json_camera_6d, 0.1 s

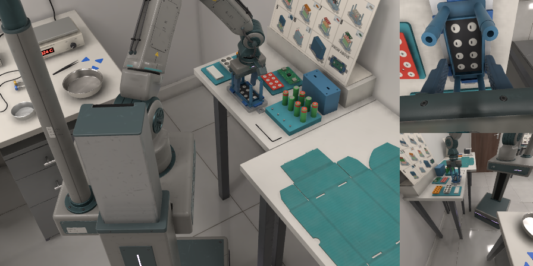R 153 -163 1646, -1 61 79, -87 38 -30, 53. Base. Camera 1899, -6 -71 -70
{"arm": {"position": [0.153, -0.163, 1.646], "rotation": [0.486, 0.696, -0.529, -0.874, 0.378, -0.304], "gripper": 0.053}, "base": [0.000, 0.000, 0.000]}

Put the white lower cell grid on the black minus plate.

{"arm": {"position": [0.151, -0.184, 1.624], "rotation": [0.487, 0.695, -0.529, -0.874, 0.379, -0.306], "gripper": 0.053}, "base": [0.000, 0.000, 0.000]}
